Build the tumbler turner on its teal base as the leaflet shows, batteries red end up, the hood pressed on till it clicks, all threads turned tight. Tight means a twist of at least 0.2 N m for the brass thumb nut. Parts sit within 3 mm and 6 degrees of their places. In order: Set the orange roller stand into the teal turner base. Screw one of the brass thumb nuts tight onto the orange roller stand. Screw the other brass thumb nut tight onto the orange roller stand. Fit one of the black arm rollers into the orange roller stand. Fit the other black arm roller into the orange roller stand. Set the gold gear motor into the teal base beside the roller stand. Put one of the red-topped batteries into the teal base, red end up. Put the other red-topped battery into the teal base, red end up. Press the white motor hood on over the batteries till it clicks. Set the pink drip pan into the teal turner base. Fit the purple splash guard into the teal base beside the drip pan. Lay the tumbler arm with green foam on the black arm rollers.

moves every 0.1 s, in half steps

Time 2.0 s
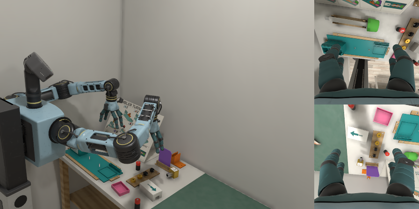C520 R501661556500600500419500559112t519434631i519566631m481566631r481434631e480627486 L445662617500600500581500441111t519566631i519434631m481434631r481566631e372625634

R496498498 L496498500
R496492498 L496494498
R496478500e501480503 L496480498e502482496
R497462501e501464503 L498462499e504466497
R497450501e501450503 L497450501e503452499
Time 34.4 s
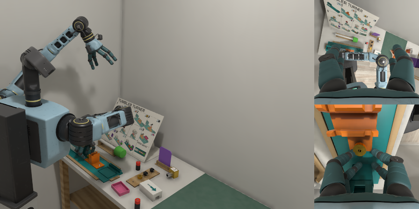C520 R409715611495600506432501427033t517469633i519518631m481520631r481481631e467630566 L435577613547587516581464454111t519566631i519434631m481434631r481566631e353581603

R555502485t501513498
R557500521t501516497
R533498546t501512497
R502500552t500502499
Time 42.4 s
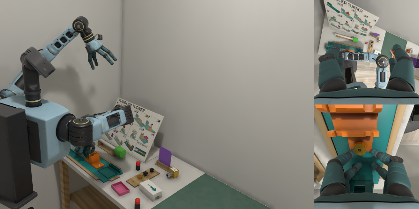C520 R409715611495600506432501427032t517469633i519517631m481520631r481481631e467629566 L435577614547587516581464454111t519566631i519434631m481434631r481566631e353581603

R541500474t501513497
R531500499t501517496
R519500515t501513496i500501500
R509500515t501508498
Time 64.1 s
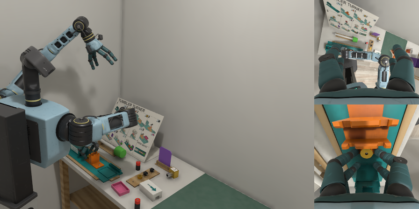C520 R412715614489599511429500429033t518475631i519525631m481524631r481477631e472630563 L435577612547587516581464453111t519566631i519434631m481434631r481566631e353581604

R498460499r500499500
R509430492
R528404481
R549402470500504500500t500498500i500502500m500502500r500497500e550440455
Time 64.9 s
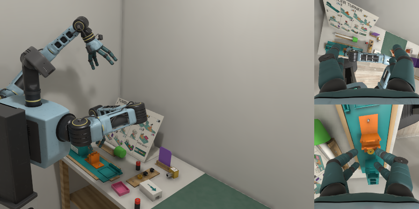C520 R424695607490599513421500439037t518473631i519526631m481526631r481474631e484618551 L435577612547587516581464453111t519566631i519434631m481434631r481566631e353581604

R532494479499576502500
R529496482499578502500
R529498479499580502500
R530498478498580503500e512494481
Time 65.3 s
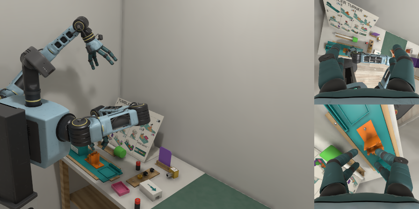C520 R430694604495599515402498478037t518473631i519526631m481526631r481474631e487618547 L435577612547587516581464454111t519566631i519434631m481434631r481566631e353581604

R533500477499580502500
R533500477499580502500
R536502477499580502500
R540502475499580502500
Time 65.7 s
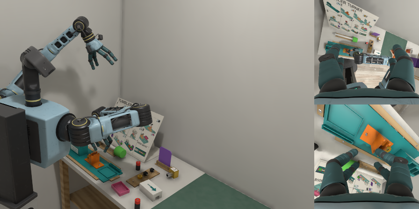C520 R435694600501599516403497523037t518473631i519526631m481526631r481474631e490617543 L435577612547587516581464453111t519566631i519434631m481434631r481566631e353581604

R541504473499580502500
R543506470499580502500e516504472
R546508470499580502500e515502471
R549510470498580503500e513502470
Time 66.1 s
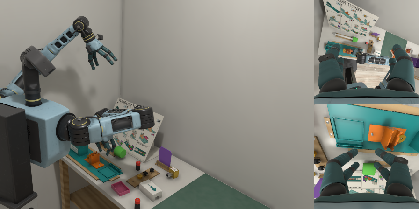C520 R443695596506599513423496564037t518473631i519526631m481526631r481474631e493618538 L435576612547587516581464453111t519566631i519434631m481434631r481566631e353580604

R550512468499580502500
R553510468499580502500
R554512466499580502500
R554512466499580502500
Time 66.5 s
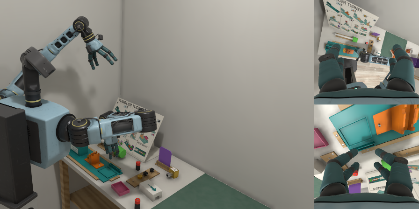C520 R452697590510599509459496591037t518473631i519526631m481526631r481474631e495619532 L435577612547587516581464454111t519566631i519434631m481434631r481566631e353581603

R554512466497580500500
R554512466497580500500e513508460
R554512466499580502500e512508459
R554512466499580502500e512508456
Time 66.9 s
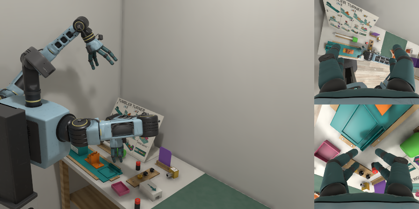C520 R461700585511599503504497600037t518473631i519526631m481526631r481474631e498621524 L435577612547587516581464453111t519566631i519434631m481434631r481566631e353581603

R554512466499580502500e509506459
R556512467499578502500
R556510467499578502500
R554512466499580502500
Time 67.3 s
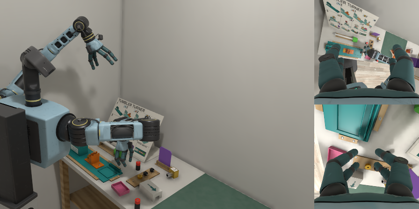C520 R471702579510599497548498588037t518473631i519526631m481526631r481474631e499622517 L435577612547587516581465453111t519566631i519434631m481434631r481566631e353581604

R555512465497580500500
R555512465497580500500
R557510466497580500500
R556510467499578502500
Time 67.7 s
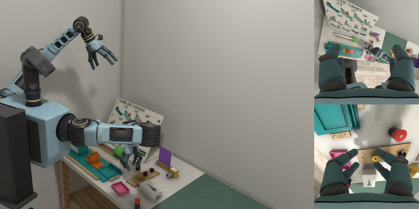C520 R480704574506600492582499557037t518473631i519526631m481526631r481474631e500624509 L435577612547587516581464453111t519566631i519434631m481434631r481566631e353581604

R554510466499578502500
R550510468500572500500
R544510473500562500500
R530506481500546500500
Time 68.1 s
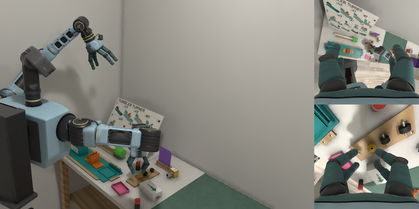C520 R488706569502600490597500523037t518473631i519526631m481526631r481474631e500626502 L435577612547587516581464453111t519566631i519434631m481434631r481566631e353581604

R518504486498530499500
hold
hold
R498498499500502500500
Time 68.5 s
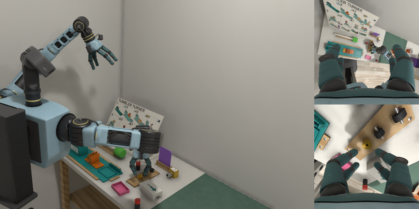C520 R492707567500599490600500506037t518473631i519526631m481526631r481474631e500626501 L435577612547587516581464453111t519566631i519434631m481434631r481566631e353581604

hold
hold
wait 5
R497516500e503496512
R498532499
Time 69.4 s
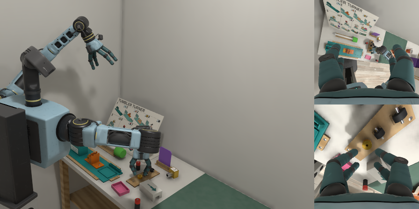C520 R492707567500599490600501506037t518473631i519526631m481526631r481474631e500626501 L435577612547587516581464453111t519566631i519434631m481434631r481566631e353581604

R498546499500500497500
R498548499
R498538499
R498524499
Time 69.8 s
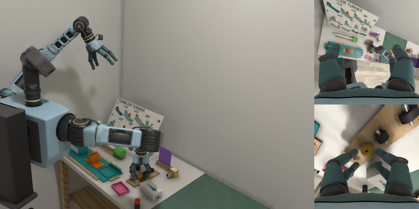C520 R492715567501599489600500506037t518473631i519526631m481526631r481474631e500627504 L435577612547587516581464453111t519566631i519434631m481434631r481566631e353581604

hold
hold
hold
Rt500506500i500494500m500494500r500506500
Ri500495500m500496500r500504500
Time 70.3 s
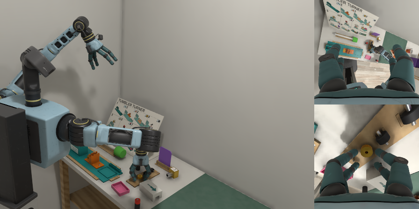C520 R492716567501599489600500506035t518474631i519526631m481525631r481474631e500627505 L435577612547587516581464453111t519566631i519434631m481434631r481566631e353581604

Rt500507498i500490497m500490497r500510497
Rt500504500i500496500m500496500r500504500
Rt500505500i500496500m500496500r500504500
Rt500498501i500502501m500498501r500502501
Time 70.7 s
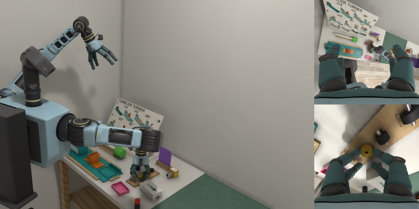C520 R492716567501599490600500506022t518481631i519520631m481518631r481481630e500627505 L435577612547587516581464453111t519566631i519434631m481434631r481566631e353581604

Rm500497501r500503501
Rm500496501r500504501
Rt500508498i500489497m500492497r500508497
Rt500517494i500477491m500481491r500519491
Rt500504500i500496500m500499500r500501500
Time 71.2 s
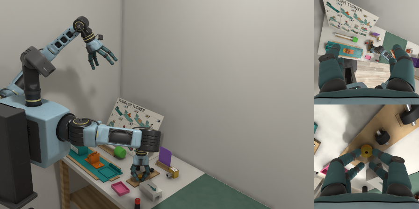C520 R492716567501599490600500506020t518482631i519518631m481510629r481490629e500627505 L436577612547587516581464453111t519566631i519434631m481434631r481566631e353581604

Rt500505498i500491497m500494498r500506498
Rt500513495i500479491m500487494r500513494
Rt500520491i500469484m500476486r500524486
hold
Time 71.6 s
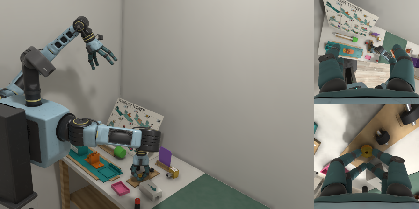C520 R492716567501599490600500506019t518483630i519518631m481505628r481494627e500627505 L435577612547587516581464453111t519566631i519434631m481434631r481566631e353581604

Rt500520491i500469484m500478487
Rr500521487
Rm500479487
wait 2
R497476500
R493454502500498500500
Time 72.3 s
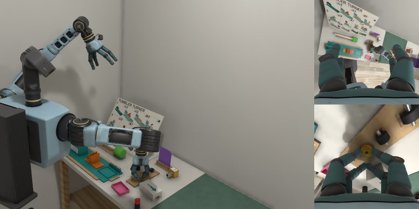C520 R492716567501599489600500506018t518483630i519518631m481505628r481495627e500627504 L435577612547587516581464453111t519566631i519434631m481434631r481566631e353581604

R471442511500490500500
R446444521500478500500
R419458533500460500500
R403470541500444500500e501488564
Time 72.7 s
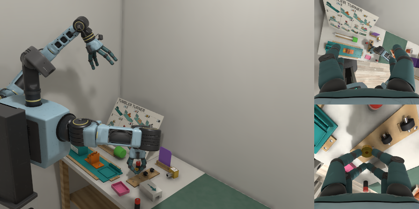C520 R485707570502599490599499516018t518483630i519518631m481505628r481495627e500625506 L435576612547587516581465453111t519566631i519434631m481434631r481566631e353581604

R390478547500434500500e495486582
R384482549499432502500e490486598
R378484550499432502500e484488602
R378484550499432502500e476494606
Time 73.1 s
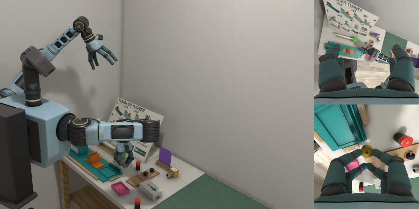C520 R467704578506599491586500551018t518483630i519518631m481505628r481495627e499623520 L435577612547587516581465453111t519566631i519434631m481434631r481566631e353581604

R382486548502430501500e468492607
R389486545502430501500 Le503500500
R403492541502434501500
R416498533502442501500
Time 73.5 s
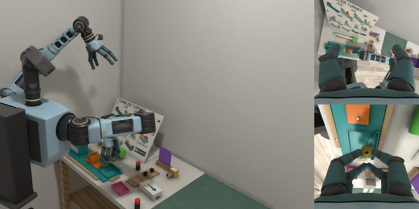C520 R449702586509599494559500580018t518483630i519518631m481505628r481495627e493622537 L435577612547587516581465453111t519566631i519434631m481434631r481566631e353581604

R430508529502462501500
R440516522e468510554
R459518517e476504537
R477516507500498500500e484504523
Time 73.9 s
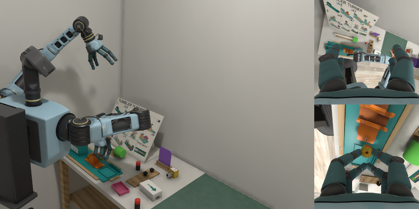C520 R439704590510599495545500589018t518483630i519518631m481505628r481495627e488624546 L435576612547587516581465453111t519566631i519434631m481434631r481566631e353580604

hold
hold
R498500499
Rt500519492i500468483
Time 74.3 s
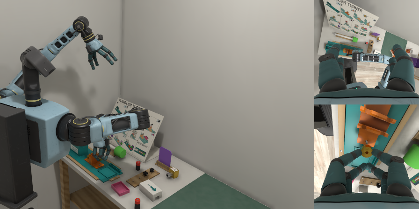C520 R438705591510599495545500589018t518483630i519518631m481505628r481495627e487624547 L435577612547587516581464453111t519566631i519434631m481434631r481566631e353581604

hold
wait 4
R497500500
R493502502
R490506503
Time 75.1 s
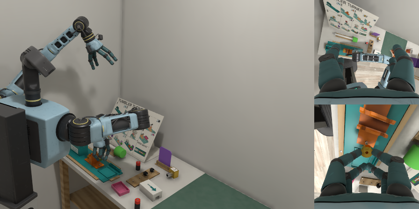C520 R437706591510599495545500589018t518483630i519518631m481505628r481495627e487624548 L435577612547587516581464453111t519566631i519434631m481434631r481566631e353581604

R492508501
R494512501
R498514499
R498514499
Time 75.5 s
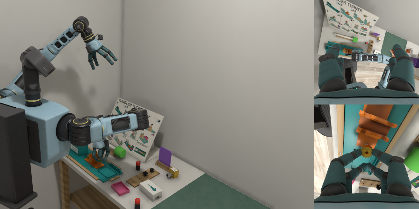C520 R437708591510599495545500589018t518483630i519518631m481505628r481495627e486625549 L435577612547587516581464453111t519566631i519434631m481434631r481566631e353581604

R498514499
R498514499
R498514499
R498512499
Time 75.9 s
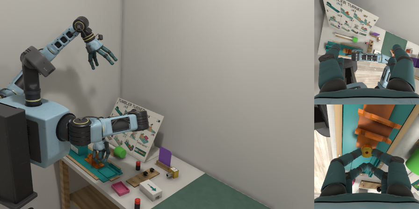C520 R437710591510599495545500589018t518483630i519518631m481505628r481495627e486627549 L435577612547587516581464453111t519566631i519434631m481434631r481566631e353581604

R498512499
R498514499
R498514499
R498514499
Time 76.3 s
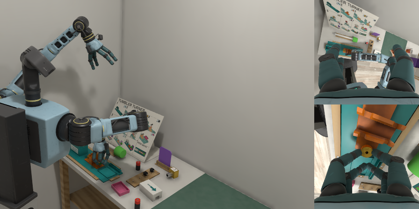C520 R437713591510599495545500589018t518483630i519518631m481505628r481495627e486628549 L435577612547587516581464453111t519566631i519434631m481434631r481566631e353581604

R498510499
R498506499
hold
hold
R497502498500516500500
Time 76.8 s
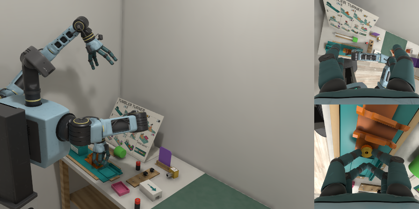C520 R437714591510599495545500589018t518483630i519518631m481505628r481495627e486629550 L435576612547587516581464453111t519566631i519434631m481434631r481566631e353581604

R495502494500532500500
R495502494500546500500
R493502492500548500500t500514495i500475488m500484491r500516491e500504500
R494502495500536500500t500505498i500491497m500494497r500506497
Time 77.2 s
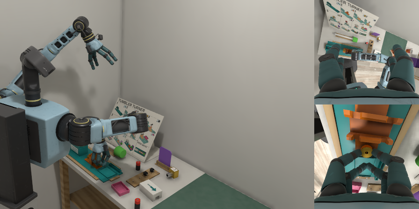C520 R436714591508599494562500578018t518483630i519518630m481505628r481495627e486630549 L435577612547587516581464453111t519566631i519434631m481434631r481566631e353581604

Rt500499500i500501500m500501500r500499500
Rt500497500i500503500m500503500r500497500
Rt500496500i500505500m500504500r500496500
hold
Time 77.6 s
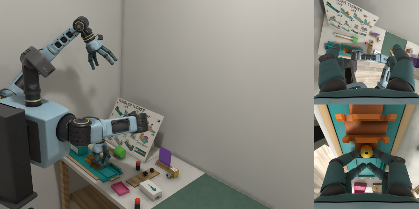C520 R436714590508599493569500573024t518480630i519520631m481507628r481492628e486630549 L435577612547587516581464454111t519566631i519434631m481434631r481566631e353581604

Ri500502500m500504500r500496500
Rt501500500i500499500m500510502r500491502
R497498500i500499500m500511502r500490502
R487502510502500504500m500510502r500491502
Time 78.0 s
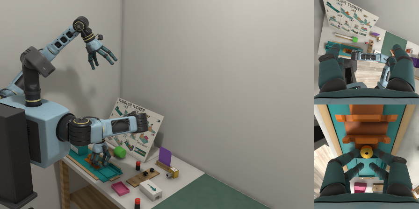C520 R436714590508599493569500573027t519478630i519522631m481516629r481484629e486630549 L435577612547587516581464453111t519566631i519434631m481434631r481566631e353581604

R477504517505500506500t500503501i500497501m500504502r500496502
R464504507t500504499i500493498m500493499r500506499
R462502491t500502500i500498500m500499501r500500501
R481500472t500506498i500489497m500490497r500510497
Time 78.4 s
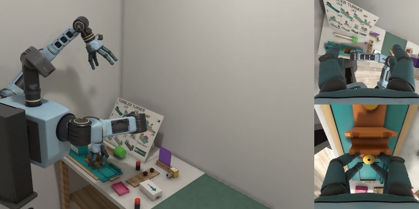C520 R432715592505600495569500573021t519481630i519518630m481517630r481483630e484631551 L435577612547587516581464454111t519566631i519434631m481434631r481566631e353581604

R507500462t500499501i500501501m500503501r500497501
R526500457t500499501
R542500456m500505501
R558502484i500491499m500503501
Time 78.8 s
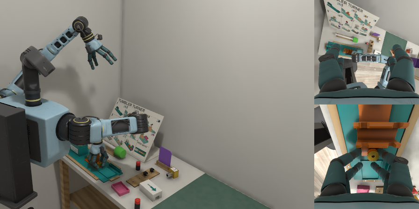C520 R433715588505600496568499573034t519481631i519532633m481518631r481482631e488630547 L434577614548587516581464454111t519566631i519434631m481434631r481566631e353581604

R561502519499502502500i500484497m500501500e512494481
R536500545i500485497e493496509
R502500552i500495499e480500530
R472500549i500501500e470506542
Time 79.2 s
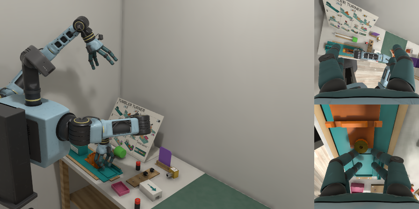C520 R441715591504600495569501572024t518475632i519516630m481519631r481481631e488630545 L436576612547587516581465453111t519566631i519434631m481434631r481566631e353580604

R458500544t501506499e470504542
R447498512t501512497
R444498474t501515497
R465498447t500510497
